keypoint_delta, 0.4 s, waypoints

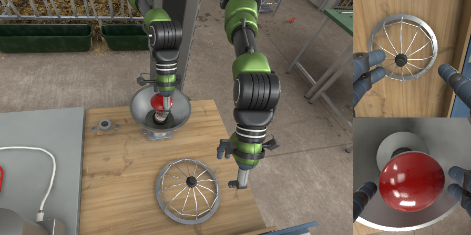R 14 544 484, -4 99 17, -24 -17 96, 87, tips 0 -52 146, 12 51 147, -12 51 146. L 200 502 224, -1 100 0, 12 0 -99, 63, tips 0 41 145, 12 -40 147, -12 -40 147. Base. Camera 715, 10 79 60, 99 -12 0

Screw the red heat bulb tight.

R498500499492498515514502489t500505500i500495500m500493500 L500500500500500496499500504t500500500i500499500m500499500 B500500500
